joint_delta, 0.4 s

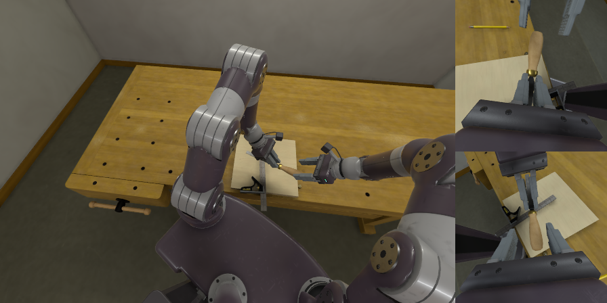R joints -9 36 21 101 66 48 31, 409 22 187, -13 67 -73, 98 18 0, 60. L joints 14 38 24 112 80 44 9, 398 116 142, 12 -67 -73, -99 -17 -1, 15. Torso joints 857. Camera -4 44 837, 39 32 -86, 63 -77 0

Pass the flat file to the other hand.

R493540512469523490475500 L500500500500500500500485
